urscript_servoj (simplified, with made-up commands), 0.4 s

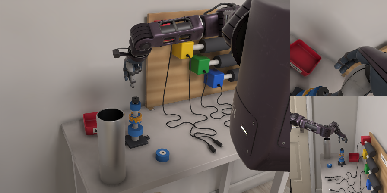R joints -56 76 44 115 40 -81 92, 336 -517 254, 0 0 -100, 33 -95 0, 48, tips 13 9 105, 20 69 105, 5 70 105, -9 34 56, -18 33 50. Torso joints 894. Base. Camera 255 379 642, 3 -89 -45, -100 -4 2
servoj([-0.9744, 1.3329, 0.7703, 2.0022, 0.7065, -1.4182, 1.5998])
rq_move(103)
set_thumb([0.013, 0.009, 0.105])
set_index([0.020, 0.069, 0.105])
set_middle([0.005, 0.070, 0.105])
set_ring([-0.009, 0.034, 0.056])
set_little([-0.018, 0.033, 0.050])
set_torso([0.894])
set_base([0.000, 0.000, 0.0000])

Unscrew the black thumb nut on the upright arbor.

servoj([-1.1430, 1.6220, 0.6970, 1.8225, 0.8695, -1.4221, 2.1188])
rq_move(142)
set_thumb([0.013, 0.019, 0.104])
set_index([0.020, 0.063, 0.105])
set_middle([0.005, 0.064, 0.104])
set_ring([-0.009, 0.034, 0.055])
set_little([-0.018, 0.033, 0.049])
set_torso([0.897])
set_base([0.000, 0.000, -0.0003])
